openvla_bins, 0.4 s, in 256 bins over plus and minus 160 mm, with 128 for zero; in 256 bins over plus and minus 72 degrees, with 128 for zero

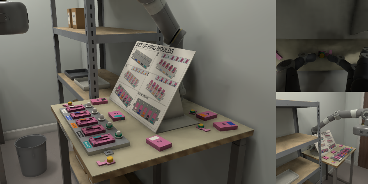R 157 30 1170, 0 96 29, -42 -27 87, 32, tips 0 -29 158, 30 123 158, 0 26 160, -30 125 157. Base. Camera 376, 0 -96 -28

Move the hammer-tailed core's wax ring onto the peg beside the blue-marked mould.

128 128 128 128 128 128 40 128 130 128 128 128 128 128 125 128 128 128 128 128 128 128
